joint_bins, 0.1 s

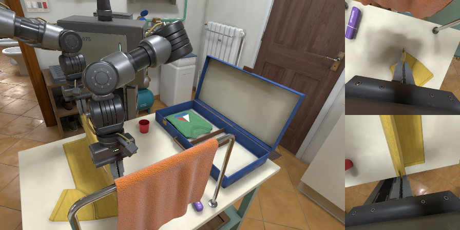R joints 112 3 -101 138 -67 7 11, 312 -58 151, 0 0 -100, 55 -83 0, 4. L joints 108 9 -119 73 -72 14 6, 645 164 152, 14 10 -98, 55 -83 0, 4. Torso joints 701. Base. Camera 1030 282 624, -84 5 -54, 1 100 7

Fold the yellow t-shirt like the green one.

130 133 129 129 128 131 125 9 129 123 127 121 127 132 125 10 128 128 128 128
